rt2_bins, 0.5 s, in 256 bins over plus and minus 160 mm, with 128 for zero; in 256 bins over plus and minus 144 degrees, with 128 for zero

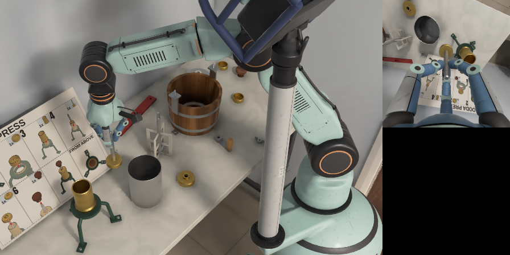R 248 498 316, 0 -1 -100, -16 99 -1, 6, tips 0 -12 146, 10 7 147, -7 4 146. Base. Camera -568 685 1205, 62 -32 -72, -44 -90 2

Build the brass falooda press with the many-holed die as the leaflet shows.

0 112 197 126 128 128 138 255 128 128 128 128 128 128 128 128 128 128 128 128
